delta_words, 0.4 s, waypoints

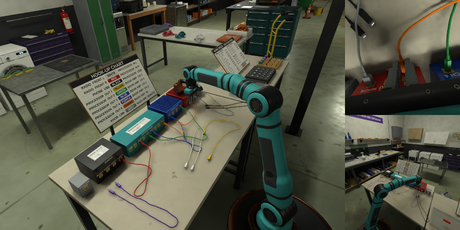R 92 768 1260, 1 100 -1, -57 0 -82, 12. Base. Camera 815, -3 57 82, 100 5 0

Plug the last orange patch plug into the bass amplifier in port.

R left 17 away 12 tipnear 1 tipright 1 close 12 B500500500
